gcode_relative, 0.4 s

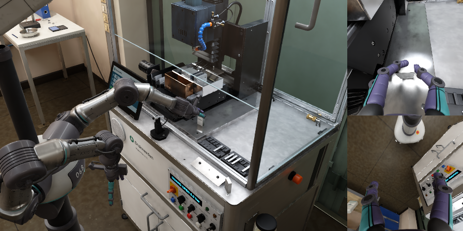R 261 -76 143, 0 0 -100, 0 100 0, 83, tips 0 -50 96, 8 49 97, -8 49 97. L 493 443 81, 48 65 -60, 73 -67 -14, 15, tips 0 17 96, 8 0 95, -8 -18 97. Camera 518 -706 849, -10 82 -56, 99 11 -2

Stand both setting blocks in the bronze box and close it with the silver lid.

T2 G91 G1 X-2.2 Y-3.3 Z18.8 A0.0 B0.0 C0.0 S0.3
T2 M100 (index) 0.0 -1.8 1.9
